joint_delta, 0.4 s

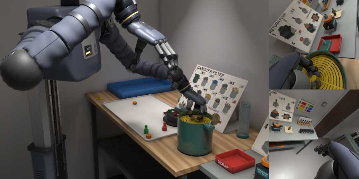R joints 75 68 -43 129 -105 99 -128, 448 -278 1362, 0 0 -100, 100 0 0, 96, tips 15 -12 123, 21 106 124, 4 106 125, -13 107 122, -28 104 102. L joints 16 43 -35 108 22 -65 40, 514 247 1004, 0 0 -100, -100 3 0, 8, tips 14 -33 124, 24 -54 125, 7 -59 125, -10 -43 56, -22 -42 51. Torso joints 923. Base. Camera 667 -1116 1578, -29 91 -31, 95 31 -1

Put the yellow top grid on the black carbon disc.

L500500500500500500500512t500506500i500491500m500493500r500501501l500500501 B500500500
